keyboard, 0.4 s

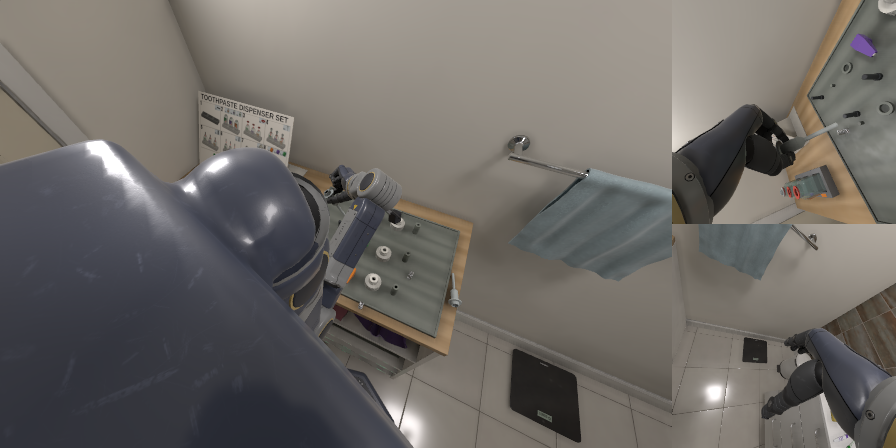R 513 431 -177, 0 100 0, 80 0 60, 96, tips 15 -12 123, 21 106 124, 4 106 125, -13 107 122, -28 104 102. L -11 524 487, -67 73 16, -27 -4 -96, 7, tips 15 -31 124, 16 -60 126, 7 -45 63, -10 -42 56, -22 -42 51. Base. Head 58 53. Camera 720, 0 80 60, 100 0 0

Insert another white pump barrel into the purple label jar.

L> a110 r23 w24 i2 q22 j15 x7
